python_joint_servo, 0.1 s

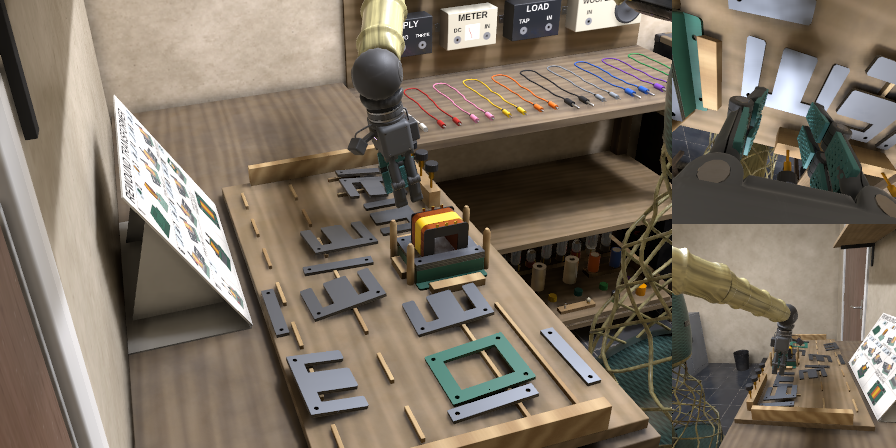R joints 113 52 53 110 108 73 63, 655 -276 78, -18 5 -98, -25 -97 0, 47. Torso joints 621. Camera 1353 738 728, -41 -76 -51, -86 50 -5
arm.servo_j([1.970, 0.912, 0.922, 1.921, 1.878, 1.271, 1.097])
arm.gripper.move(0.047)
torso.move(0.621)

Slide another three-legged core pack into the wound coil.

arm.servo_j([1.954, 0.908, 0.914, 1.920, 1.865, 1.253, 1.090])
